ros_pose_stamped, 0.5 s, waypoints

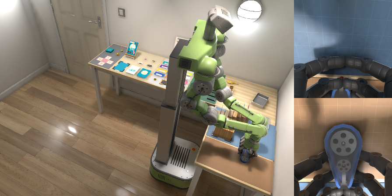R 478 -186 24, 0 0 -100, -100 5 0, 43, tips 18 -28 146, 18 31 146, -18 23 146, -18 -21 146. L 483 -117 7, -1 -17 -98, 100 -6 0, 0, tips 18 9 130, 18 -5 130, -18 -6 130, -18 7 130. Base. Camera 115 -1233 1301, -25 69 -68, 93 37 3
right_pose: {position: {x: 0.4783, y: -0.1864, z: 0.0243}, orientation: {x: 0.689, y: -0.725, z: 0.001, w: 0.000}}
right_gripper: {position: 0.0429}
right_thumb: {thumb_x: 0.0184, thumb_y: -0.0280, thumb_z: 0.1457}
right_index: {index_x: 0.0184, index_y: 0.0309, index_z: 0.1459}
right_middle: {middle_x: -0.0184, middle_y: 0.0233, middle_z: 0.1459}
right_ring: {ring_x: -0.0184, ring_y: -0.0212, ring_z: 0.1456}
left_pose: {position: {x: 0.4831, y: -0.1172, z: 0.0067}, orientation: {x: 0.723, y: 0.685, z: -0.064, w: 0.060}}
left_gripper: {position: 0.0000}
left_thumb: {thumb_x: 0.0184, thumb_y: 0.0088, thumb_z: 0.1299}
left_index: {index_x: 0.0184, index_y: -0.0045, index_z: 0.1303}
left_middle: {middle_x: -0.0184, middle_y: -0.0064, middle_z: 0.1299}
left_ring: {ring_x: -0.0184, ring_y: 0.0065, ring_z: 0.1301}
base: {forward: 0.0000, left: 0.0000, turn_left: 0.000}

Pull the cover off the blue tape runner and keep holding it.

right_pose: {position: {x: 0.4792, y: -0.1860, z: 0.0387}, orientation: {x: 0.689, y: -0.725, z: 0.001, w: -0.001}}
right_gripper: {position: 0.0281}
right_thumb: {thumb_x: 0.0184, thumb_y: 0.0034, thumb_z: 0.1321}
right_index: {index_x: 0.0184, index_y: -0.0146, index_z: 0.1236}
right_middle: {middle_x: -0.0184, middle_y: -0.0208, middle_z: 0.1205}
right_ring: {ring_x: -0.0184, ring_y: 0.0204, ring_z: 0.1220}
left_pose: {position: {x: 0.4829, y: -0.1170, z: 0.0065}, orientation: {x: 0.723, y: 0.685, z: -0.064, w: 0.060}}
left_gripper: {position: 0.0004}
left_thumb: {thumb_x: 0.0184, thumb_y: 0.0068, thumb_z: 0.1297}
left_index: {index_x: 0.0184, index_y: -0.0030, index_z: 0.1294}
left_middle: {middle_x: -0.0184, middle_y: -0.0043, middle_z: 0.1289}
left_ring: {ring_x: -0.0184, ring_y: 0.0038, ring_z: 0.1288}
base: {forward: -0.0001, left: 0.0002, turn_left: 0.000}
